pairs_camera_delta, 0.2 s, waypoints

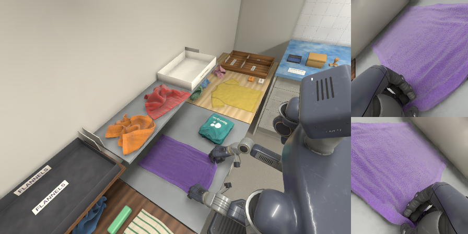R 249 273 1059, -1 68 73, -95 -23 20, 11, tips 16 38 122, 21 63 125, 4 65 125, -13 62 122, -27 64 109. L 124 421 928, 2 65 76, 68 55 -48, 10, tips 15 -39 122, 21 -63 125, 4 -65 124, -12 -62 122, -28 -64 109. Base. Camera 978, -8 -70 -71

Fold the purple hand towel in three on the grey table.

R: position x=+0 y=+1 z=+1 rotation rx=-0.1 ry=+0.1 rz=-0.1 grip=-10 thumb thumb_x=+1 thumb_y=+7 thumb_z=-2 index index_x=+0 index_y=-5 index_z=-1 middle middle_x=+0 middle_y=-2 middle_z=+0 ring ring_x=+0 ring_y=-1 ring_z=+0 little little_x=+0 little_y=-2 little_z=+0 | L: position x=+0 y=+1 z=+1 rotation rx=-0.1 ry=+0.1 rz=-0.1 grip=-10 thumb thumb_x=+1 thumb_y=-6 thumb_z=-1 index index_x=-1 index_y=+4 index_z=-1 middle middle_x=+0 middle_y=+3 middle_z=+0 ring ring_x=+0 ring_y=+1 ring_z=+0 little little_x=+0 little_y=+1 little_z=+0 | base forward=+0 left=+0 turn_left=+0.0
